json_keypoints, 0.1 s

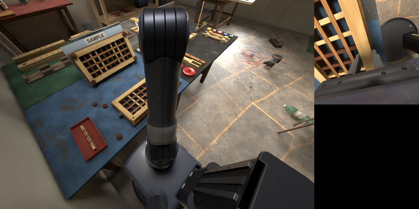R 311 -237 67, 0 0 -100, -100 -2 0, 32. Base. Head -46 56. Camera -10 101 664, 39 -41 -83, -72 -69 0
{"arm": {"points": [311.6, -237.6, 187.5, 336.9, -236.7, 67.4, 285.3, -237.6, 67.6]}, "base": [0.0, 0.0, 0.000], "head": [-0.809, 0.971]}

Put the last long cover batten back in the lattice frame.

{"arm": {"points": [311.5, -237.4, 186.2, 329.8, -236.6, 66.1, 292.2, -237.3, 66.2]}}
